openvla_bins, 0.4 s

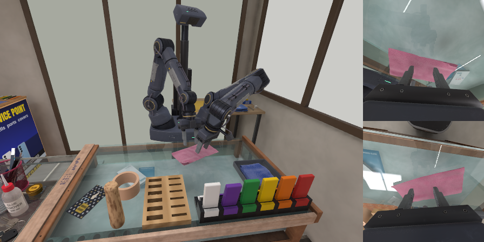R 47 108 849, 6 99 10, 94 -10 34, 50. L 98 130 800, -26 78 57, -71 24 -66, 50. Base. Camera 1405, 2 -92 -40

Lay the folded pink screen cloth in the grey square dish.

133 142 132 126 96 106 117 121 140 135 133 161 141 117 128 128 128
